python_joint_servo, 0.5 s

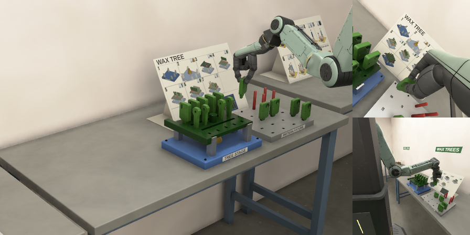R joints 83 17 91 20 -72 -31, 234 -584 180, 3 -5 -100, 61 -79 6, 1, tips 19 40 148, 22 69 151, 8 52 77, -13 50 69. Torso joints 824. Base. Camera 1071 1332 863, -26 -89 -38, -96 28 2
arm.servo_j([1.454, 0.291, 1.584, 0.353, -1.258, -0.547])
arm.gripper.move(0.001)
arm.move_thumb(0.019, 0.040, 0.148)
arm.move_index(0.022, 0.069, 0.151)
arm.move_middle(0.008, 0.052, 0.077)
arm.move_ring(-0.013, 0.050, 0.069)
torso.move(0.824)
base.move(0.000, 0.000, 0.000)

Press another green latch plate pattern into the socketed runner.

arm.servo_j([1.410, 0.320, 1.739, 0.518, -1.568, -0.747])
arm.gripper.move(0.000)
arm.move_thumb(0.020, 0.050, 0.146)
arm.move_index(0.024, 0.059, 0.147)
arm.move_middle(0.008, 0.053, 0.076)
arm.move_ring(-0.013, 0.052, 0.067)
